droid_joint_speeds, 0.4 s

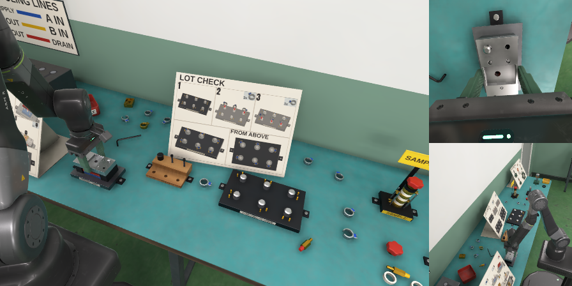R joints -31 39 114 1 27 120, 394 127 61, 0 1 -100, -100 -1 0, 59. Torso joints 483. Base. Camera -40 -415 716, 70 23 -68, 36 -93 5

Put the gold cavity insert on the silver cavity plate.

[0.00, 0.00, 0.00, 0.00, 0.00, 0.00, 0.33, 0.000, 0.000, 0.000, 0.000]
